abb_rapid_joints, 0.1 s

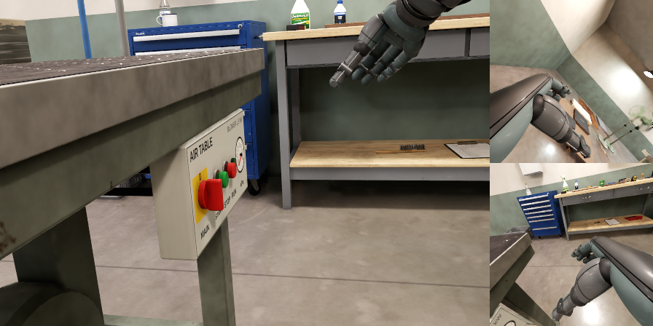R joints -41 95 105 -145 83 8, 266 -903 798, 35 -59 -73, -83 -56 5, 114, tips 18 -13 147, 25 124 148, 5 125 149, -15 125 145, -33 123 122. L joints -13 17 128 -45 -46 138, 538 452 815, 99 -8 -8, -9 -99 -8, 114, tips 18 13 147, 25 -124 148, 5 -124 149, -15 -125 145, -33 -123 122. Torso joints 588. Camera 855 -293 864, -50 -83 -25, -85 53 -6
T_ROB_R: MoveAbsJ [-40.5,94.9,105.0,-144.5,82.5,8.0], vmax, fine, tool0;
T_ROB_R: g_MoveTo 114.2;
T_ROB_R: Set_thumb [17.8,-12.6,147.0];
T_ROB_R: Set_index [25.1,124.1,148.4];
T_ROB_R: Set_middle [4.7,124.6,149.1];
T_ROB_R: Set_ring [-14.9,125.1,144.7];
T_ROB_R: Set_little [-33.4,123.0,122.4];
T_ROB_L: MoveAbsJ [-12.9,17.1,127.9,-44.7,-46.1,138.4], vmax, fine, tool0;
T_ROB_L: g_MoveTo 114.2;
T_ROB_L: Set_thumb [17.9,12.6,147.0];
T_ROB_L: Set_index [25.1,-124.1,148.4];
T_ROB_L: Set_middle [4.8,-124.5,149.1];
T_ROB_L: Set_ring [-14.9,-125.2,144.7];
T_ROB_L: Set_little [-33.4,-123.0,122.4];
Set_torso [587.8];

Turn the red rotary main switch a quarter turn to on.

T_ROB_R: MoveAbsJ [-39.0,93.0,104.8,-145.8,83.7,6.5], vmax, fine, tool0;
T_ROB_L: MoveAbsJ [-13.0,16.9,127.2,-45.3,-45.4,139.1], vmax, fine, tool0;
Set_torso [564.8];
